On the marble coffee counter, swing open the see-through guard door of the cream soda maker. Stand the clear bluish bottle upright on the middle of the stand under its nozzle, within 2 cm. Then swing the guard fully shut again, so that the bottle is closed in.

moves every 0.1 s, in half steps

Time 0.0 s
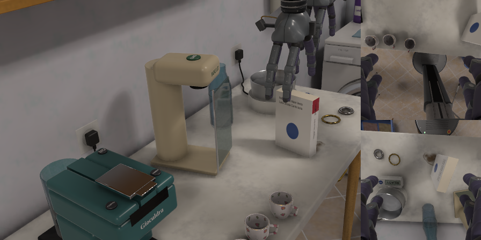C526 R605603580500600500442500418151t522413676i522587676m478587676r478413676e710520585 L562602493500600500558500582151t522588676i522412676m478412676r478588676e570519388

Rt500501500i500499500m500499500r500501500 Lt500499500i500501500m500501500r500499500
R500500500501500502500t500509500i500491500m500491500r500509500 Lt500491500i500509500m500509500r500491500
R500498503501498504500t500512500i500488500m500488500r500512500 L498500504501500502500t500488500i500512500m500512500r500488500
R500496503504496509500t500511500i500489500m500489500r500511500 L499498508505502504500t500489500i500511500m500511500r500489500
R500496507507494517500t500508499i500490499m500490499r500510499 L496496512507504507500t500492500i500511500m500511500r500489500
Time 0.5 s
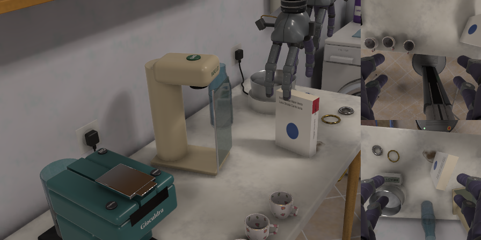C526 R605603581494600502444499417130t522425676i522574676m478574676r478426676e713521586 L561602494498600503558499581131t522575676i522425676m478425676r478575676e571519388

R500494510509490523500t500505500i500489500m500489500r500511500 L494496516508506509500t500495500i500511500m500511500r500489500
R501492512512488528500t500505500i500489500m500489500r500511500 L495496521512506511500t500495500i500511500m500511500r500489500
R498492514513486530500t500506500i500488500m500488500r500512500 L494496526515506511500t500494500i500511500m500511500r500489500
R494494512512486531500t500508500i500489500m500489500r500511500 L490496531517508515500t500493500i500511500m500511500r500489500
R492496510512484531500t500508500i500489500m500489500r500511500 L487498534519508516500t500492500i500511500m500511500r500489500
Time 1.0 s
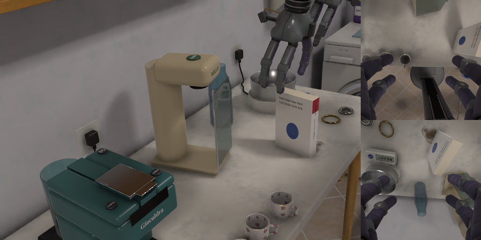C526 R603601585466594510456494410102t522436676i522557676m478557676r478443676e729534588 L558601502487598516564496577104t522565676i522442676m478442676r478558676e571520386

R490498510513484530500t500508500i500488500m500488500r500512500 L486498532517508515500t500492500i500512500m500512500r500488500
R489500508510486525500t500509500i500488500m500488500r500512500e536590521 L488498528515508514500t500491500i500512500m500512500r500488500
R492502506507490517500t500509500i500488500m500488500r500512500 L492498520512506511500t500491500i500512500m500512500r500488500
R493502505506492513500t500509500i500488500m500488500r500512500 L493498515510504508500t500491500i500512500m500512500r500488500
R492502503506492513500t500509500i500488500m500488500r500512500e513550505 L492500513507504507500t500491500i500512500m500512500r500488500
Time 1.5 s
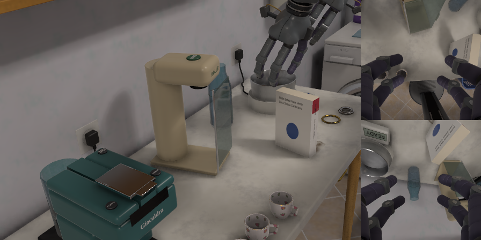C526 R600601587447584512469494405071t522449676i522540676m478540676r478460676e738557593 L555600508478593529569494572073t522551676i522459676m478459676r478541676e571521385

R491502501506490513500t500512500i500494500m500494500r500506500e517528496 L493500515507504507500t500489500i500512500m500512500r500488500
R488502504509488516500t500512500i500495500m500495500r500505500e523496481 L492500520511506509500t500488500i500512500m500512500r500488500
R486506505511484519500t500512500i500496500m500496500r500504500 L491498526515506511500t500488500i500513500m500513500r500487500
R483510507510480522500t500501499i500497499m500497499r500503499 L489500527516506513500t500488500i500513500m500513500r500487500
R477510506512478524500t500506498i500486497m500486497r500514497 L487500531517508515500t500487500i500512500m500512500r500488500
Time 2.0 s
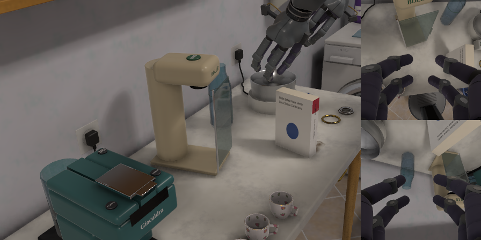C526 R595602588432572510484498401050t522463676i522532676m478532676r478468676e745558588 L552600515471586541574493567036t522533676i522478676m478478676r478522676e571521385

R470516506513476522500t500505500i500499500m500499500r500501500 L484500533519510516500t500487500i500506500m500506500r500494500
R463520504512474521500t500504501 L482502534519508516500t500487500i500505500m500505500r500495500
R458524503513472518500t500502501 L482502537519508516500t500498499i500503499m500503499r500497499
R454530500513470515500 L482502537517510515500t500494498i500512496m500512496r500488496
R450534498514468512500 L484502536517510515500t500495500i500501500m500501500r500499500
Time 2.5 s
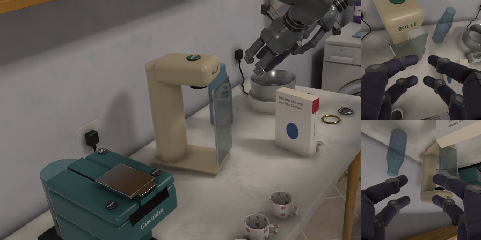C526 R583608588419559497511510401044t522468676i522531676m478531676r478469676e743565591 L547600526464573558580493559012t522520675i522489674m478489674r478511674e571520386

R445536494513468508500 L484504536520508515500t500493499i500506498m500506498r500494498
R441540492514468502500 L484506536520508515500t500490496i500511495m500511495r500489495e491494518
R439542489514468500500 L481506535519508516500t500499500i500499500m500499500r500501500e477510516
R435544487515468497500 L479506536519508516500t500502502i500493503m500493503r500507503e473516517
R434546485514470492500 L479506536519508513500i500490504
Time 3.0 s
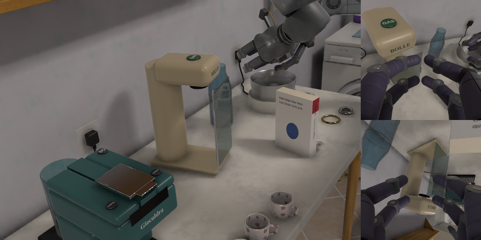C526 R566620585423560479541523412044t522468676i522531676m478531676r478469676e725591602 L542601537460555573586495551008t522515676i522488675m478487675r478513675e567521391

R433548484515470490500e398578518 L479506536519508513500
R433548481515472487500 L479506536519508516500m500498500r500502500
R432550479516472484500 L480508534517508515500
R431552478516474481500 L480508531516506513500
R435546480515478483500 L481506525515506511500
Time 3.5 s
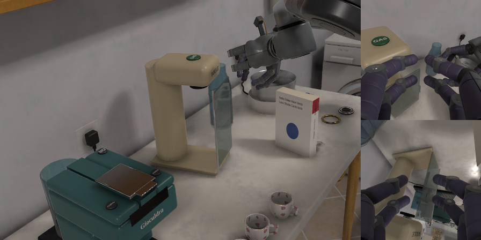C526 R547634579440574469567526430044t522468676i522531676m478531676r478469676e694608605 L537602548460538583590499544012t522516676i522485676m478484676r478516676e556531396

R446538482512482486500 L485504520511504509500
R461530486509486489500 L490502514509502506500
R477518492507490493500 L497500509506502505500
R489508495 L501500504
R499502498502500499500
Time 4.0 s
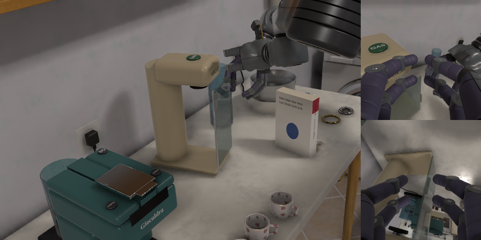C526 R539641576449580468576524440044t522468676i522531676m478531676r478469676e677610603 L535603551460531586591500542012t522516676i522485676m478484676r478516676e551537397

hold
hold
hold
R494504492501500502500 L492500503499498498500
R490510482 L484500509498496497500
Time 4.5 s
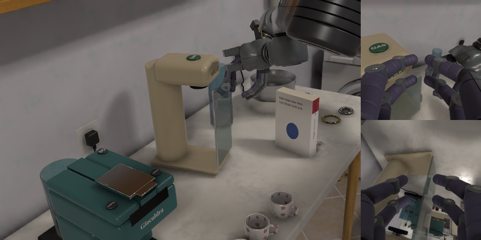C526 R539641575449580469576525440044t522468676i522531676m478531676r478469676e676610603 L534603551459532586590500543012t522516676i522485676m478484676r478516676e551537398

R484516470503502500500 L479498515496496498500
R477518457504504502500 L473498517493494497500
R475518449 L470498516492492496500e502480530
R475516447501502502500 L471498515493492497500e496494525
R478512452 L478498513493494497500e498496521
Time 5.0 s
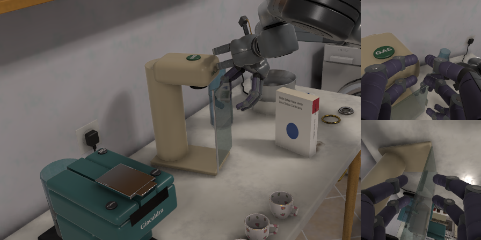C526 R532646563447580472574527438044t522468676i522531676m478531676r478469676e671613601 L526603556455538581587500549012t522516676i522485676m478484676r478516676e551533405

R489508459 L482500510496496498500e501492516
R503502473 L492498506e502492510
R516500484500504500500 Le500498503
R524500488499508498500 Lm500495502
R526500484498512497500 L497500502500500500500m500494503
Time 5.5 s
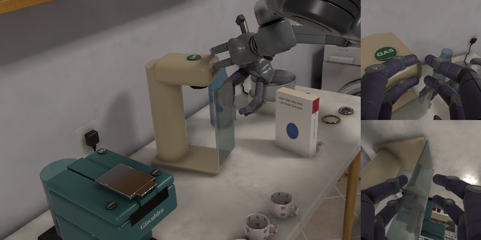C526 R535647556446580474571526435044t522468676i522531676m478531676r478468676e671613600 L525603556454540580587500550012t522516676i522485676m478488674r478516676e551532407

R530498477494518495500r500501500 L496500501
R535498466493522493500 Lm500493503
R539498458492526496500 L500494497m500492503
R537500452492528496500 L508488494m500491504
R534500447491528497500 L519478485m500491503
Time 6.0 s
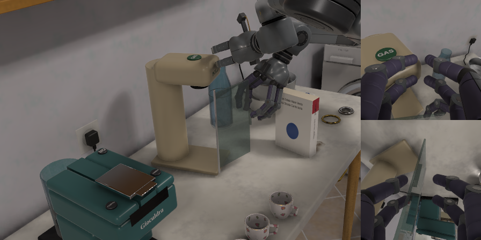C526 R545646546444581481554519418044t522468676i522531676m478531676r478468676e676613602 L527601556454540580587500550012t522516676i522485676m478483677r478516676e552531407

R530498442490526500500 L525470470
R524498440491526501500 L520470452m500501499
R519498436490526502500 L511472439m500504498
R512500433491526504500 L504474436m500505498
R504502436493526507500 L500480444
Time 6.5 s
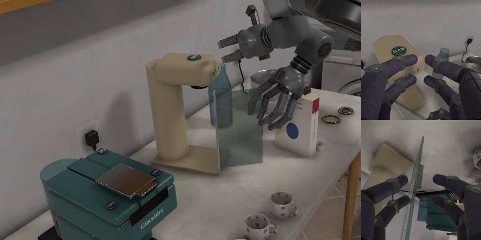C526 R550646529438577489531512406044t522468676i522531676m478531676r478468676e675617600 L530593541454539580587500550012t522516676i522485676m478483676r478516676e559531390

R497502436494526509500 L500486461
R492502440494526509500 L500492478
R489502446497524509500 L500496493
R490502454499520508500e453518472
R492502467499514506500 L500500500
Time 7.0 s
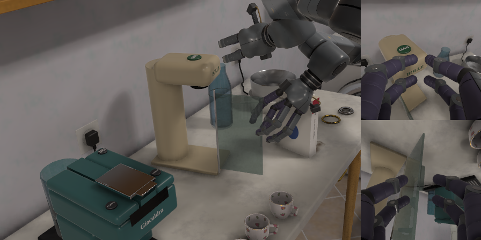C526 R548647514430572501509510401044t522468676i522531676m478531676r478468676e663624592 L530591537454540580587500550012t522516676i522485676m478484676r478516676e562533383

R493498480501510504500
hold
R500500497
hold
hold
